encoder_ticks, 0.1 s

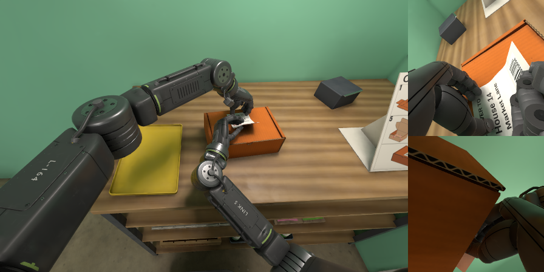R joints 11 4 -41 107 -79 -71 4, 524 -132 113, 48 -86 -16, 83 38 42, 3, tips 13 32 104, 17 49 105, 4 47 105, -11 44 102, -23 45 91. L joints 82 -5 -86 47 95 -52 -24, 597 -153 93, 1 -1 -100, -34 94 -1, 36, tips 13 -15 105, 17 -63 105, 4 -63 105, -10 -64 102, -23 -66 92. Torso joints 704. Base. Head -3 49. Camera 130 -4 531, 65 -3 -76, -5 -100 0
2176,2095,1581,3267,1152,1242,2095,3,13,32,104,17,49,105,4,47,105,-11,44,102,-23,45,91,2980,1992,1072,2581,3128,1451,1777,36,13,-15,105,17,-63,105,4,-63,105,-10,-64,102,-23,-66,92,704,0,0,2048,2014,2609

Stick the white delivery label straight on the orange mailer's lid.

2176,2095,1581,3266,1153,1243,2094,25,13,18,103,17,56,105,4,57,105,-11,55,102,-23,56,91,2975,1991,1071,2577,3129,1452,1773,35,13,-15,105,17,-64,105,4,-63,106,-10,-64,102,-23,-66,92,704,0,0,2048,2015,2609
